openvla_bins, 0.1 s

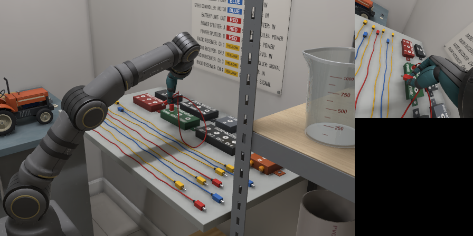R -25 -59 1192, -18 91 37, -1 -37 93, 0, tips 11 30 105, 13 49 106, 5 36 56. Base. Camera 511, 0 -92 -39

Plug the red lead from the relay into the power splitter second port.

120 120 135 124 138 119 0 128 128 128 128 128 128 128 128 128 128 128 128
